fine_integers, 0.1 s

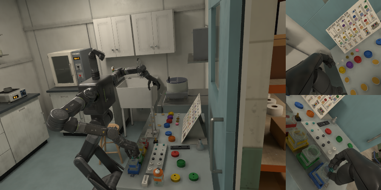R 337 -371 108, 0 0 -100, 94 35 0, 9, tips 15 34 125, 24 57 125, 7 59 125, -10 41 61, -21 40 55. L 350 415 304, 0 0 -100, -100 1 0, 65, tips 15 -6 124, 24 -86 125, 6 -86 125, -10 -40 66, -22 -39 60. Base. Camera 720 -1376 867, -25 92 -32, 97 23 -10
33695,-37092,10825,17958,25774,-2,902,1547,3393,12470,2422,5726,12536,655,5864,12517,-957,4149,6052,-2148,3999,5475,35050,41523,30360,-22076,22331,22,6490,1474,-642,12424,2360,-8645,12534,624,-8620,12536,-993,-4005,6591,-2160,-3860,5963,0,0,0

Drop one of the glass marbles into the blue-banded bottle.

33714,-37089,10669,17963,25779,-37,1056,1540,3286,12472,2418,5826,12542,655,6016,12519,-961,4152,6062,-2083,3976,5435,36672,38801,29568,-22023,22380,10,4219,1471,-1926,12425,2361,-7409,12536,621,-7391,12536,-996,-4011,6584,-2137,-3860,5965,-13,-11,-2
